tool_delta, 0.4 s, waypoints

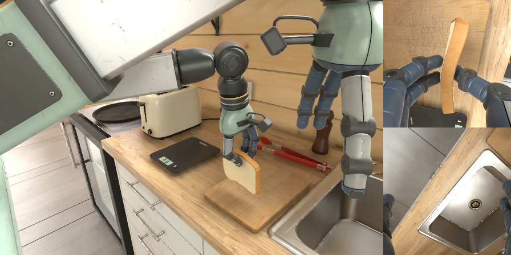R 153 137 252, 0 100 0, 18 0 98, 126, tips 0 -75 146, 12 74 147, -12 74 147. L 104 307 504, 14 98 12, -76 19 -63, 6, tips 0 11 145, 12 -12 147, -12 -13 147. Camera 451, -2 40 92, 100 6 0

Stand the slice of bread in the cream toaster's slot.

R500499501500500499500 L491491495501501495499t500500501i500500500m500500500
